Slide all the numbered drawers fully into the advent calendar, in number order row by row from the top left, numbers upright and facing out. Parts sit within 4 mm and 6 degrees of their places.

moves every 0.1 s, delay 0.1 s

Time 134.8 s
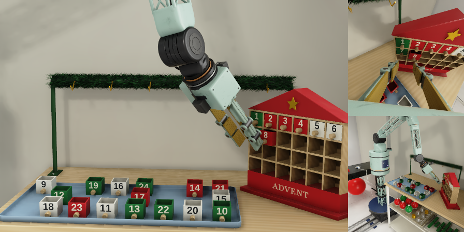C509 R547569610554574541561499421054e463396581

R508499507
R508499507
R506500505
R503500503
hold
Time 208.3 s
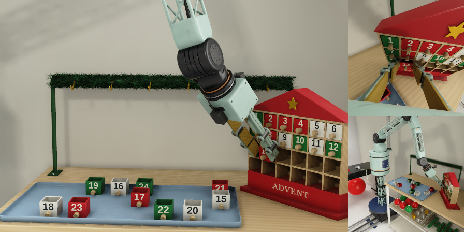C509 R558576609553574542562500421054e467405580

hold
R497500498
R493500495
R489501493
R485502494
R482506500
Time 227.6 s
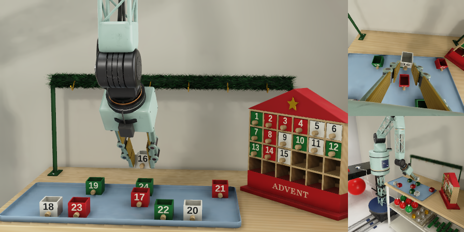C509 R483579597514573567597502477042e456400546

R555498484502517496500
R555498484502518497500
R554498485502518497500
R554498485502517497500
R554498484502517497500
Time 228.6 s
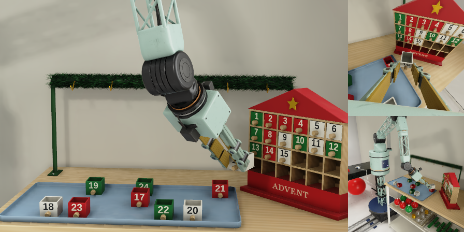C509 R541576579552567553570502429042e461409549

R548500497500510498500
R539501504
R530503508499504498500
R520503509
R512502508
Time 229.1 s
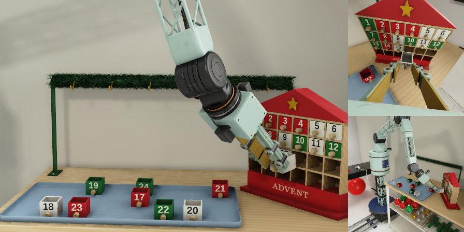C509 R562577579558566547562501422042e466414555

R505501504
hold
hold
hold
R503500503
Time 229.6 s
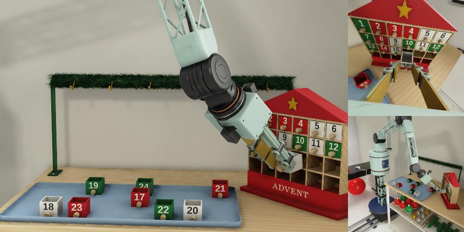C509 R564577581559566546561500421042e466414556

R505500505
R506501505
R506500504
R505500504499500500500
R504499504498500502500
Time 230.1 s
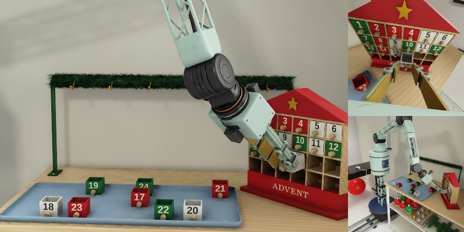C509 R567577583559566546562500421042e467415558

R506498505497501504500
R508497506496501505500
R511496508496500504500
R512497509497500503500
R510498508497500502500
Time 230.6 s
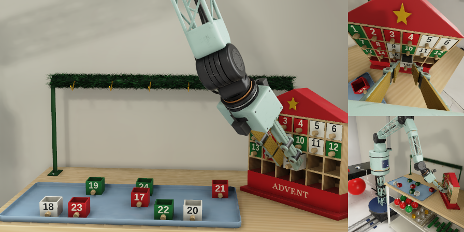C509 R571576586554572543562500421042e468413565

R507499506498501501500
hold
R501500501500500500500
R500500500
hold
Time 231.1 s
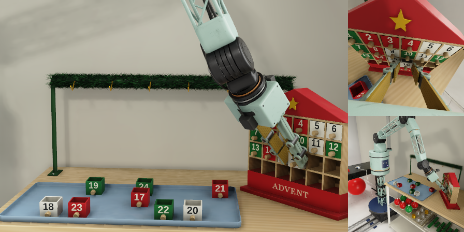C509 R574576588553574541561500421042e468413567

R500500500500500500511
R500500500
hold
hold
hold
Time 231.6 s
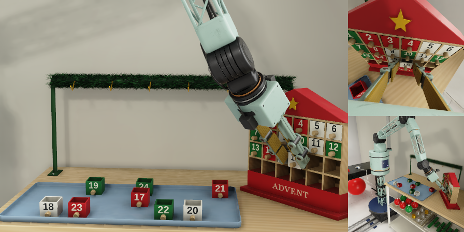C509 R574576588553574541561500421054e468413567

hold
R497500497
R494500495
R489500494
R485503495
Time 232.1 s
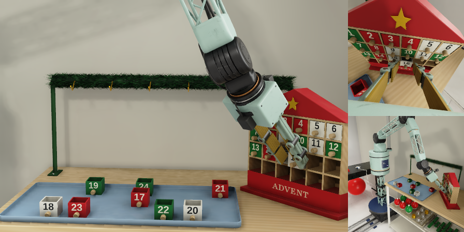C509 R571576587553574541561500421054e467411566

R482506500
R482509506
R485511510
R490510510
R498506509
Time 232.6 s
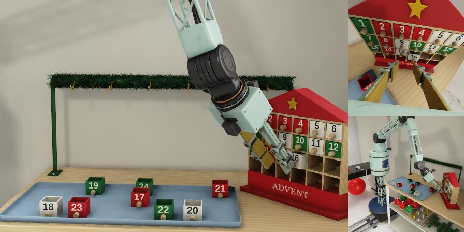C509 R563580590554574541561499421054e468411567

R504502508
R507499507
R508499506
R506499504
R504500503
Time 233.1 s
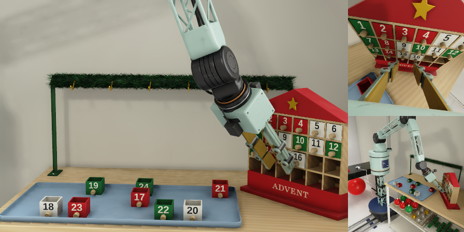C509 R566580593553574541561500421054e469413569

hold
hold
hold
R495499496
R489498491
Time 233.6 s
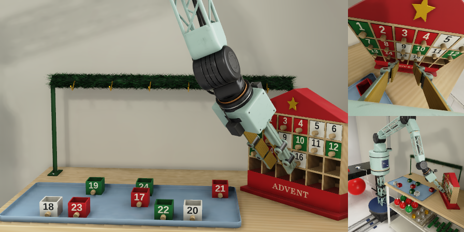C509 R566580593553574541561500421054e468412569

R480496486
R472497484500498500500
R462499484500494501500
R454500484501490501500
R449501487501486501500
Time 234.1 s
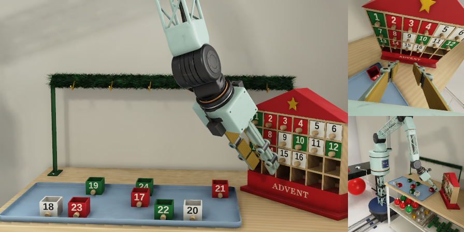C509 R549579585551574544566499425054e464407560

R448503490501483501500
R448503493501481502500
R447503494501481502500
R447503494501481502500
R447504493501480502500
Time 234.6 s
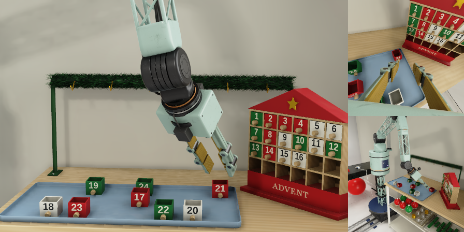C509 R520580581536574557586498449054e458405546

R448504493501480503500
R447504493500480503500
R447505494500481502500
R448506494500481502500
R452507495500484502500
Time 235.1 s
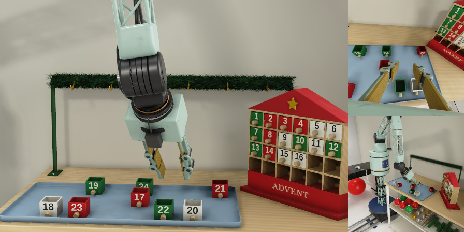C509 R492582578516574565598498479054e454405535

R457508497500488503500
R465510499500492503500
R475512501500495502500
R485513503500497502500
R493510503
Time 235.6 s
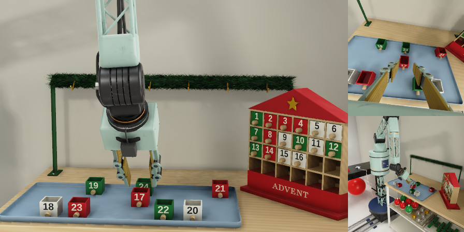C509 R476588578507574567600499491054e453408531

R498506502
hold
hold
hold
R501505502
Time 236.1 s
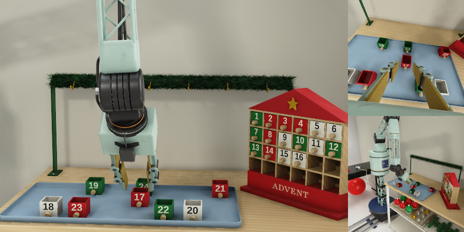C509 R475589578505574567600500492054e454410531

R501512504
R501518507
R500520508
R500518508
R500514506
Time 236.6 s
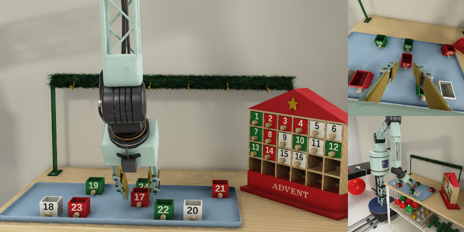C509 R476598582505574567600501492054e458418532

R500509503
R500505501
hold
hold
R500500500
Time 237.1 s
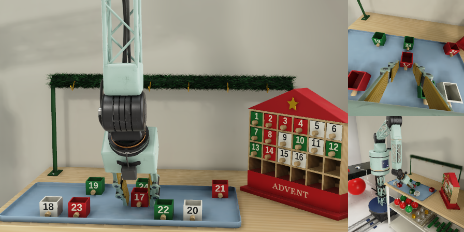C509 R476601583505574567600500492054e459420532

hold
R500500500500500500460
R500500500500500500460
R500500500500500500460
hold
R500500500500500500460
R500500500500500500490
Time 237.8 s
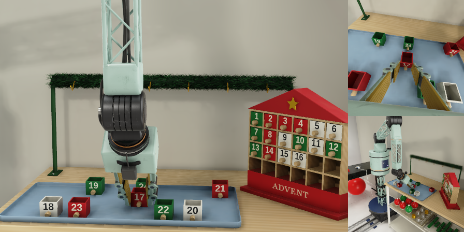C509 R476601583505574567600500492042e459420532

R500500500500500500490
R500500500500500500490
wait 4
R500493499
R500484497
R499473494
R502466492
R512464491501501500500
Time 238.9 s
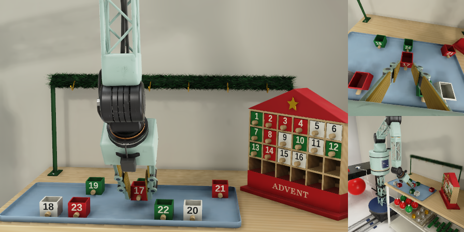C509 R476592581506575566600500491042e455410533

R523468491502502501500
R538477491502506500500
R550485490503511499500
R556492491503515498500
R557496492503518497500
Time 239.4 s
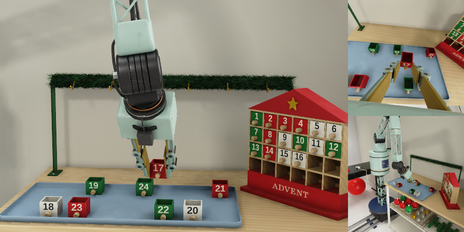C509 R494579575513574566598501480042e453404535

R557497492503519496500
R558497491502519496500
R557498491502519496500
R557499492502519496500
R557498492502520496500
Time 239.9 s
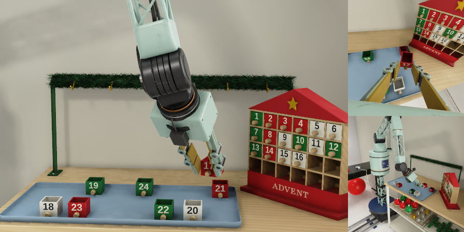C509 R524577570534570562587501451042e456409537

R558498493502520497500
R558498494501519497500
R557499495501518496500
R553499499501515496500
R549500503500512497500
